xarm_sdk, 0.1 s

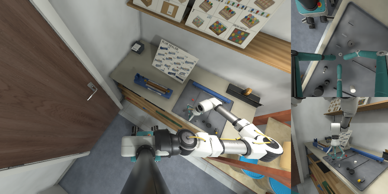R 262 -443 31, 0 0 -100, 82 -57 0, 26, tips 0 -18 168, 17 10 167, -17 10 168. Base. Camera 41 -13 1104, 36 0 -93, -3 -100 -1
arm.set_servo_cartesian([261.6, -443.3, 31.2, -179.9, -0.3, 55.2])
arm.set_gripper_position(126)
arm.move_thumb(0.0, -18.4, 167.6)
arm.move_index(17.4, 10.1, 167.5)
arm.move_middle(-16.9, 9.8, 167.7)
base.move(0.0, 0.0, 0.0)

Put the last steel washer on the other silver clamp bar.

arm.set_servo_cartesian([261.3, -443.5, 29.1, -179.9, -0.3, 52.5])
arm.set_gripper_position(105)
arm.move_thumb(0.0, -15.9, 166.0)
arm.move_index(14.3, 8.1, 166.0)
arm.move_middle(-13.5, 7.7, 166.1)
base.move(0.1, -0.1, 0.0)
